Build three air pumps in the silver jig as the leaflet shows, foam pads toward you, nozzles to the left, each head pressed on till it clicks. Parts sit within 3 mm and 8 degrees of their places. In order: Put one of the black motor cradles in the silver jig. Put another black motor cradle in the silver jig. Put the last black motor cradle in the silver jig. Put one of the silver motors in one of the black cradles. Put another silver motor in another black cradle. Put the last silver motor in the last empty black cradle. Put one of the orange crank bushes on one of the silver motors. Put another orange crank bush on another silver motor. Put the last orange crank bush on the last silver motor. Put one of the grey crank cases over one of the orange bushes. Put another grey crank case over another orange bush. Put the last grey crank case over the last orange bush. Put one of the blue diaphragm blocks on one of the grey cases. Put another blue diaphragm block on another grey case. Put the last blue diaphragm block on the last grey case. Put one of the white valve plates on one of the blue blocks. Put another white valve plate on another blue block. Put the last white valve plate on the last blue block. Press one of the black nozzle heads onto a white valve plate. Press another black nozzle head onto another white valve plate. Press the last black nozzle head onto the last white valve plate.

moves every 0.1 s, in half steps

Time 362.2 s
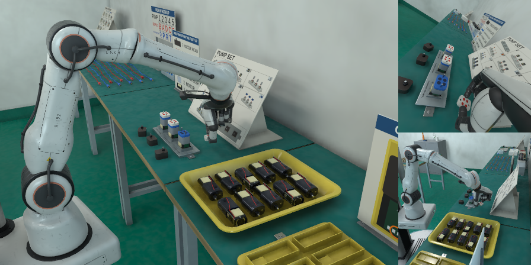C524 R508626531500600500496500600013t525542655i525590656m509564589r486560580l469559573e429531454

R481462501500536500500
R479468500500536500500
R480470498500536500500
R480470498500536500500
R479472500499536498500
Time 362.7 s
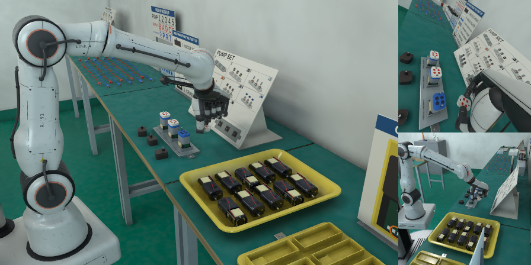C524 R503618531499600500531500595013t525542655i525590656m509564589r486560580l469559573e414527447

R479474500499534498500
R479476500500534500500
R478480498500536500500
R476482497498536499500
R471486498499534498500
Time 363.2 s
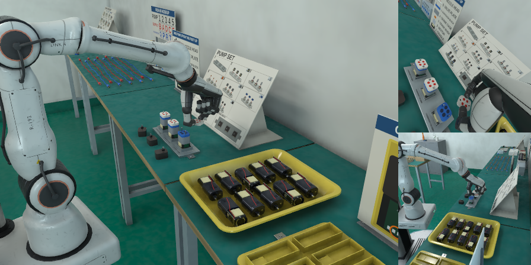C524 R497612530499600500562501579013t525542655i525590656m509564589r486560580l469559573e403526440

R470490497499536498500
R470496495500534500500
R471500493500534500500
R471502493498534499500
R472500496498532499500
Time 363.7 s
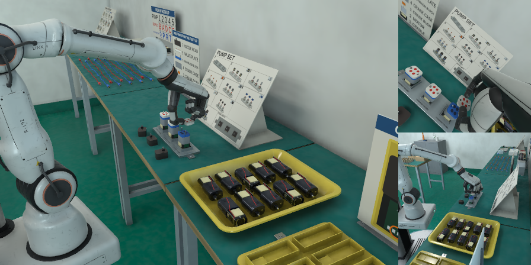C524 R489612529500600501584500554013t525542655i525590656m509564589r486560580l469559573e396527433

R476502495498526501500
R482504497498518501500
R490510497498510499500
R496514499
R501514498
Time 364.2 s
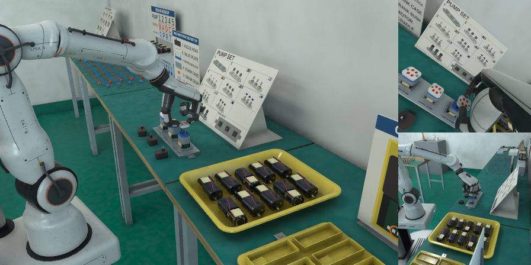C524 R486614529500600500590500544013t525542655i525590656m509564589r486560580l469559573e395527431

R501508498
Rt502513494r499501499
R500500500
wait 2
R501498498
hold
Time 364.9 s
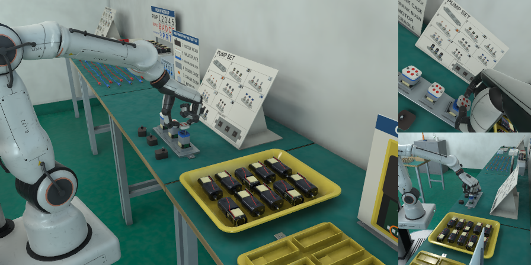C524 R486615529500600500590500544013t525542654i525590656m509564589r485561579l469559573e396527431

R501500498501500502500
R501502498502496507500
R501504498504496507500
R501506498
R499508498
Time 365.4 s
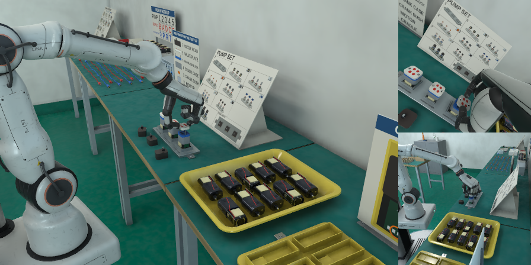C524 R486616529496600502589503546013t525542654i525590656m509564589r485561579l469559573e396527432

R500510500
R500510500
hold
hold
hold
hold
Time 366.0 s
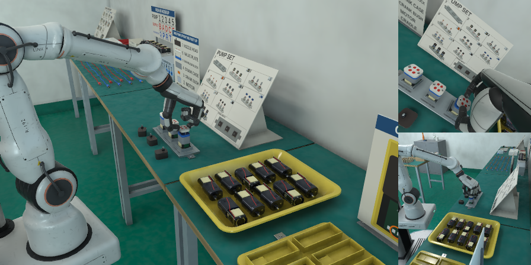C524 R486618529496600502589503546013t525542654i525590656m509564589r485561579l469559573e396527432

R501500498
hold
R501500498
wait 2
R500506500
R500512500
R501512498
R501506498
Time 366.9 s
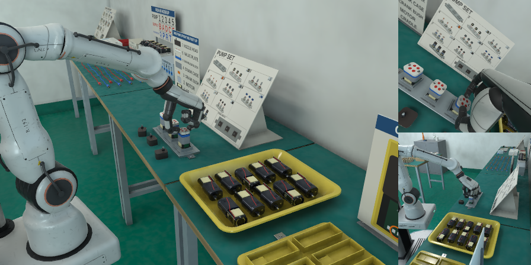C524 R486620529496600502589503546013t525542654i525590656m509564589r485561579l469559573e396527433

hold
hold
Rt501510496i501491497
Rt500503499i500497499
Rt500499500i500501500
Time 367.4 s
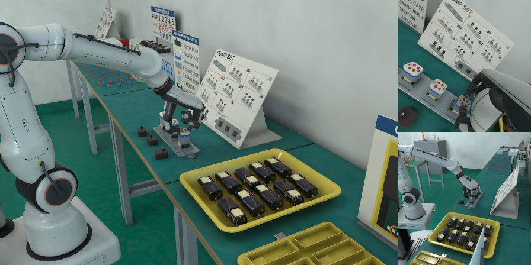C524 R486621529496600502589503546013t525542654i525590656m509564589r485561579l469559573e396527433

Rt500498500
Rt500498500i500502500
Rt500497500i500502500
Rt500497500i500503500
Rm500499503r500499502l500499502
Rt499499500i499502500m500499508r500498506l501497504
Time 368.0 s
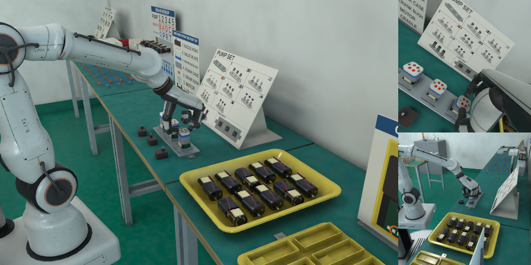C524 R486621529496600502589503546019t525538654i525594656m509564590r485560580l469559573e396527433

Rm500499508r500498505l502496506
Rm500500509r500498509l500499505
Rm500499508l500500505
Rr500499506l501500505
Rm500500503l501499504
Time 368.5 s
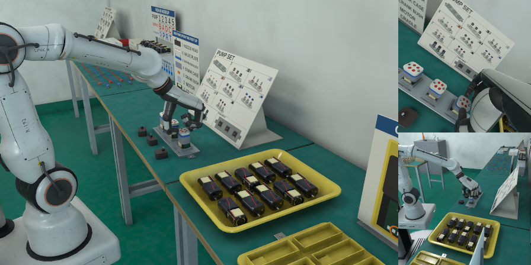C524 R486621529496600502589503546019t524538654i524595656m509562604r486557591l469556582e396527433

Rr500500503l501500502
R500496500m500500501l501500501
R498480499
R494462500497500497500t500498500i500502500l500500501
R477458508492498493500
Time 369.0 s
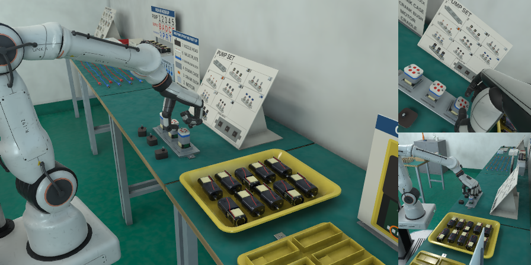C524 R485616529497600501589502546020t524537654i524595656m509562605r486557594l470556584e396527432

R458468515487498488500
R446482520482498484500
R441496522480498484500
R439506524478498481500
R439512524478498481500
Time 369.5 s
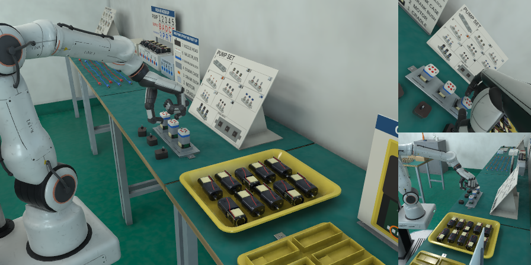C524 R472612533513598485588495547022t524536654i524597656m509562605r486557594l469556585e399527429

R440518526478496483500
R442522529476496483500
R447532530475498484500
R455540533477498487500
R473540528480498490500
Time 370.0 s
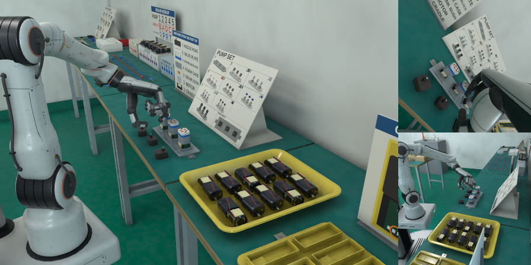C524 R458619540530589466586490550022t524536654i524597656m509562605r486557594l469556585e404526445

R488532519487498494500
R495524509494498498500
R498518499
R501512496
R501508498
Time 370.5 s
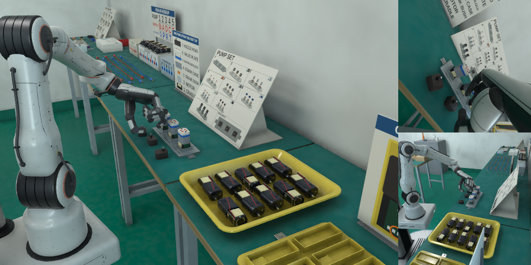C524 R457625543533586461585491551022t524536654i524597656m509562605r486557594l469556585e404527453

hold
R501500498
hold
hold
R501500498496504505500
R500506500495506511500
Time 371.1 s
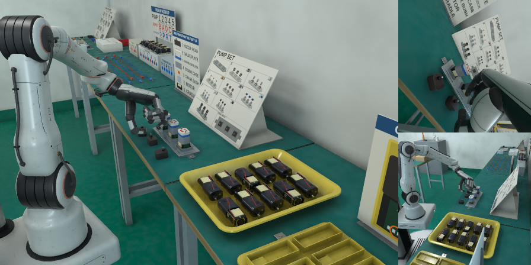C524 R456626543530586459586494550022t524536654i524597656m509562605r486557594l469556585e404527454

R499522502495506511500
R498536499495506509500
R501534498
R501522498
R499510498
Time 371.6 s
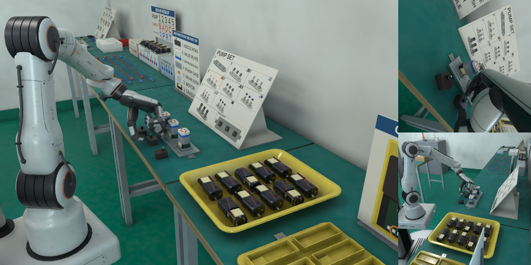C524 R456633543524587456588500547022t524536654i524597656m509562605r486557594l469556585e405528460

hold
hold
Rt500505500i500498500
Rt500507500i500495500
hold
Rt500502500i500495500
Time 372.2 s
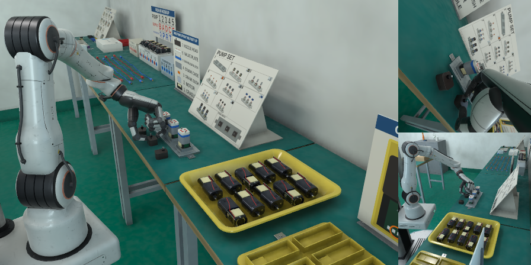C524 R456634543524587456588500547014t524542654i524593656m509562605r486557594l469556585e405528460

Ri500495500
Rt500499499i500497499r500500499l501500499
Rt501507497i502492496m500500496r500500496l501500497
Rt502514494i503487493m500499495l501500496
Rt502516493i503486493m500500495r500500496l501501496
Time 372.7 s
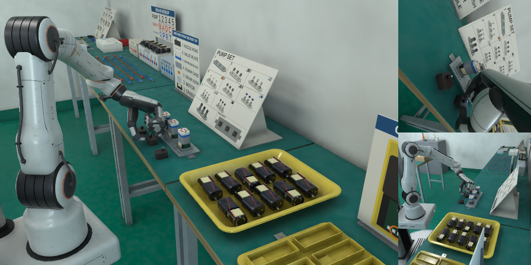C524 R456634543524587456588500547012t524542654i525589655m509561602r486557591l470556582e405528460

Rt502519493i502483493m500500495r500500496l501501496
Ri502483493m500500496r500500496
Rt502515495i502486495m500500496r500501496l500501497
Rm500500496r500501496l500501497
R502496499t502518492i503484492m500500496r500501496l500501497
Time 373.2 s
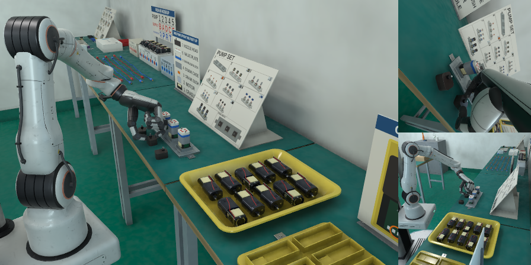C524 R456633543524587456588500548012t524542655i525589656m509562594r486557585l470558576e405528460

R500478500t502520492i503482491m500500496r500501496l500501497
R498454506t502516493i503485493m500501496r500501496l500501497
R502428523t501511495i502490495m500501497l500501497
R507414542500502500500t501510496i502491496m500502498r499502498l500501498
R519418556500504500500t501512495i502489495m500502499
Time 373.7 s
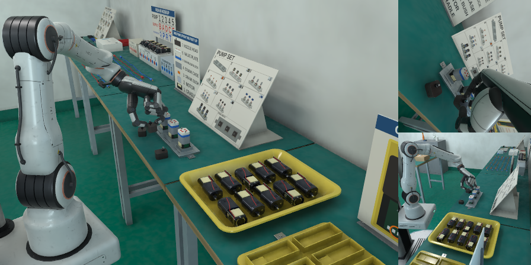C524 R456619548524587457588500547013t524542655i525589656m509563589r486559580l469559572e405528459

R530432563498506499500t501514494i502487494r499502499
R539452568498506501500t502516493i503485493r500502500
R541470566t502519492i503483492
R537488552500502500500t502521491i503481491l501500501
R527498537501502498500
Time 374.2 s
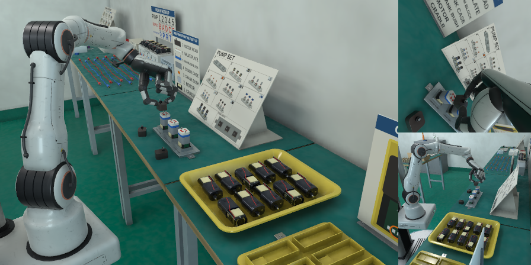C524 R465608565520587454590501543013t524542655i525589656m509564588r486561579l469560572e409533475

R516508517t503522490i504480490
R505514504t502520491i503481491
R501512498t502518492i503483492
R499508498t501514494i502487495m500500499r499501498l500500499
Rt501511495i502490496
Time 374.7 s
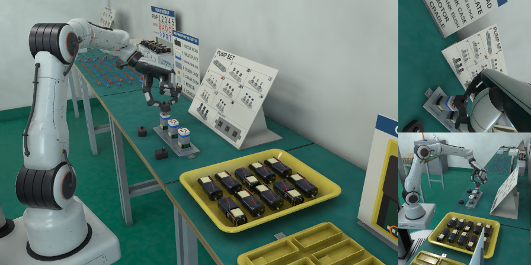C524 R467611568521586454590501543013t525542655i525589657m509564588r486562579l469560572e409534478

Rr500500499
Rm500500501
hold
hold
R499498496500502500500
R497500495
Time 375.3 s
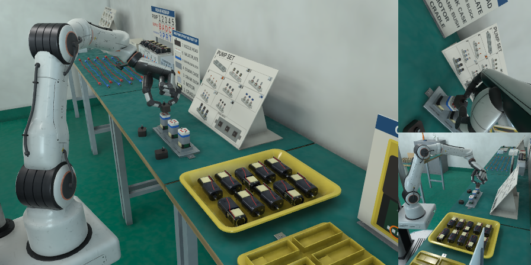C524 R467611568521586454590501543013t525542655i525589657m509564589r486561579l468560571e409534478

R497504495
R499506496
R501510498
R501514498
hold
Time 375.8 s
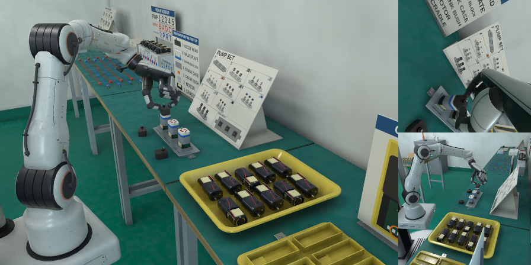C524 R466613568521586454591501542013t524542655i525589657m509564589r486561579l468560571e409535479

hold
R501510496t502514495i502487495r500500501l501499501
R501516496t502516494i502485493
R499520496t503518493i503483492
R499522496t504520492i504481491
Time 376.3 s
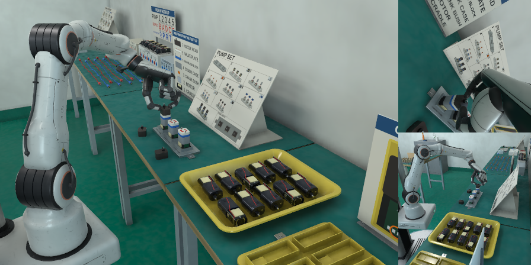C524 R467614568521587455591500542013t523543654i525589657m509564589r486561580l469559572e409535479

Rt503521491i504479489
hold
R498510493t504521492
R498500493
R500494494
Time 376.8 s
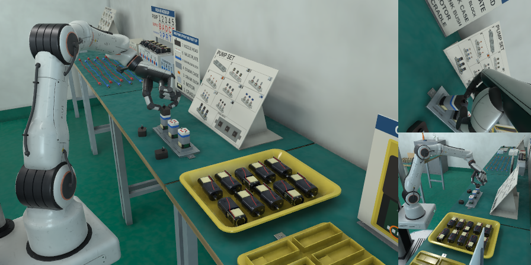C524 R466614568521587455591500542013t523543654i525589657m509564589r486561580l469559572e409535479

R502490494
R501490496
Rt502520491i503481491r499500499
R501496498t502518492i503483492l500501500
Rt501514494i502487494m500500499r499501498l500501499
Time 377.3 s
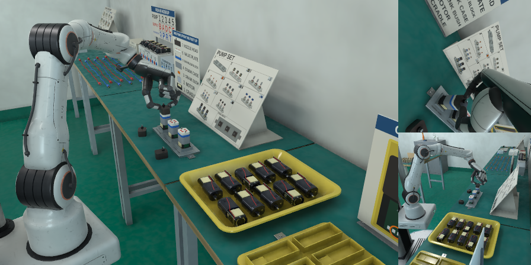C524 R466613567521587454591501542013t524542655i525589657m509564589r485561579l469559572e409535479

Rt501511496i502490496
Rr500500499l501500500
Rm500500501
hold
hold
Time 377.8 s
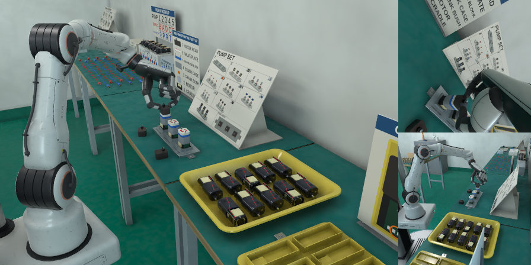C524 R466613567521586454591501542013t524542655i525588657m509564589r485561578l468560571e409535479

R499500498t501512495i502490496r500500501
R498504499i502489496
R498506499i502489495
R501506498t501513494
Rt502515493i502486493
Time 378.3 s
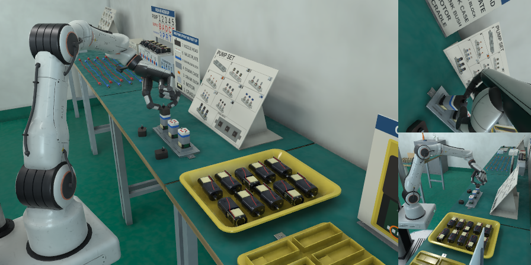C524 R466614568521586454591500542013t523542655i526589657m509564589r486561579l469560572e409535479

Rt502517493i502484493
Rt503519492i503483492
Rt503522490i503481490
R499504496t502517493i502485493
Rt501506498i501494498
Rt500499500i500501500
Rt500498500
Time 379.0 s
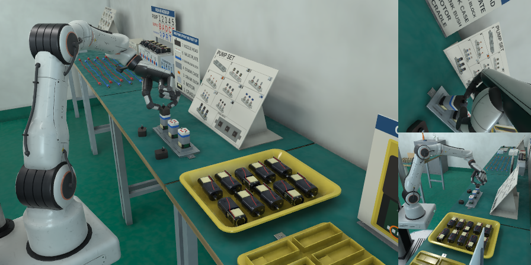C524 R466614568521586454591500542013t522542655i525589657m509564589r486561579l469560572e409535479

Rt500498500i500502500
Rt500497500i500503500
Rt500494500i499507500m500499503r500499502l500499502
Rt501492501i499508500m500499508l501496504
R501498498t501497500i499505499m500499508r500497508l501498505
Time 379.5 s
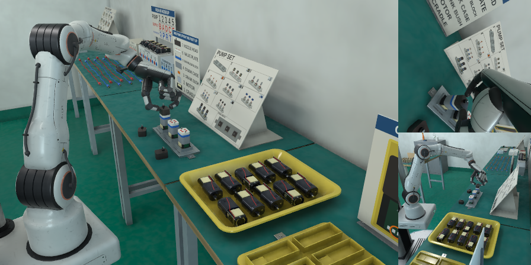C524 R466614568521586454591501542024t522535655i524597657m509563593r486560581l468558574e409535479

Ri500501500m500500509r500498505l501498508
Rm499499508r500496506
Rm499499507r500498505l500500504
Rl501500502
Rr500500503l501500502
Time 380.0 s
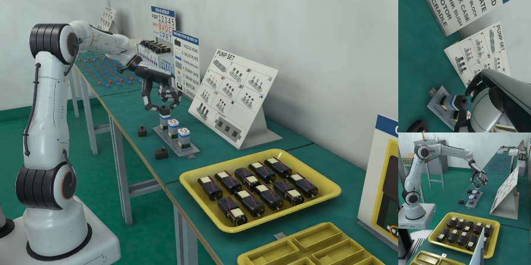C524 R466614568521586454591501542024t523535654i524598657m508562605r486556591l469556582e409535479

Rr500501502
Rr500501502l501499502
Rr500501502
R501486498
R501464498
R495452494505508497500t500496502i499504501
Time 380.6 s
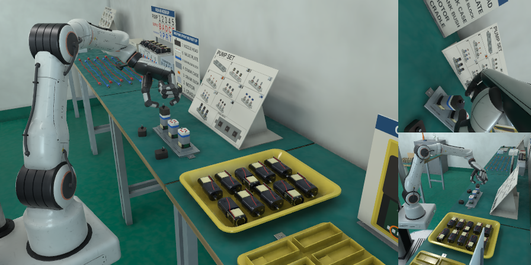C524 R466609568521587455591500541024t523535655i524598657m508562605r486557594l470555585e409534479

R491452489510518495500
R487466486513526491500t500497501
R486482483514530489500
R484496483514530489500
R484500483514530489500
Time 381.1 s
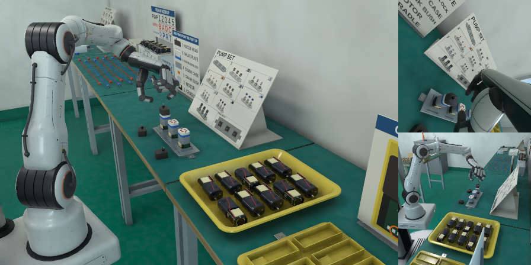C524 R462604565517591462598488516029t523531656i523602658m508562605r486557594l470555585e408534477

R484502483514532489500
R484504483513532491500
R486506485513532491500
R486506485514532494500
R483508487512532493500
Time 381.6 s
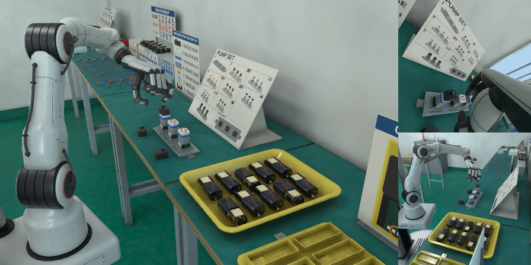C524 R458606561515595471597480484029t523531656i523602658m508562605r486557594l470555585e407534478

R483508487512532493500
R484512489512534495500
R486514490514534496500
R485516494513534498500
R483518495511534497500
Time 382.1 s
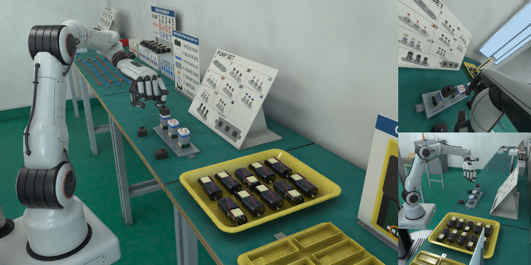C524 R453609560512597479587480455029t523531656i523602658m508562605r486557594l470555585e407536482

R485518496511534497500
R485518496511532499500
R484520497513532500500
R484520499513534500500
R484518497512534501500
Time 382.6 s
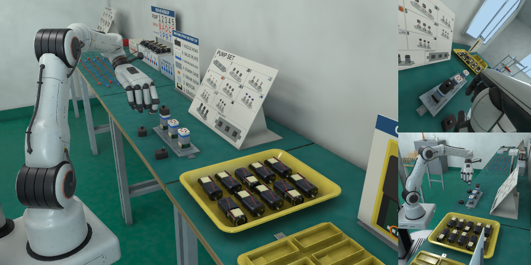C524 R448615560508599489565486425029t523531656i523602658m508562605r486557594l470555585e408539487

R484518497512534501500
R484518499512534503500
R483518501510532503500
R483516501510534503500
R483516501509534505500
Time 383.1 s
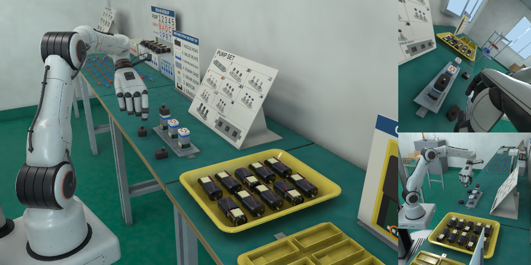C524 R443621561504600497537495407029t523531656i523602658m508562605r486557594l470555585e410542491

R485514502507534504500
R484510504505534504500
R486508504505530506500
R488504505503524505500
R493506502501516502500
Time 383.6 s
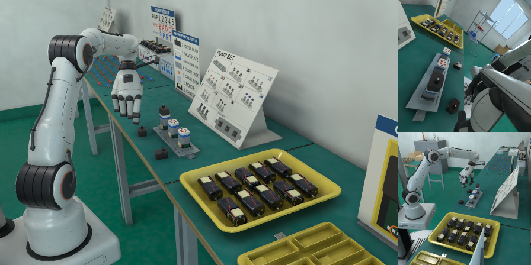C524 R439624563501600500510500400029t523531656i523602658m508562605r486557594l470555585e413545495

R496512499
R501512498
R501508498
hold
R501500496
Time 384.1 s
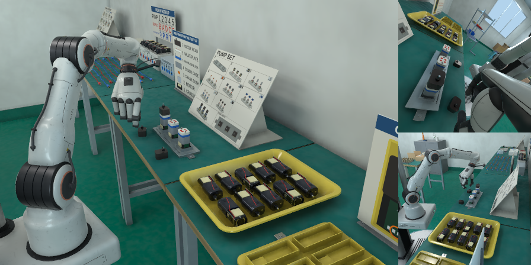C524 R439626563501600500508500400029t523531656i523602658m508562605r486557594l470555585e413546496

hold
R499498498
hold
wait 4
R511506499
R521516500502502501500
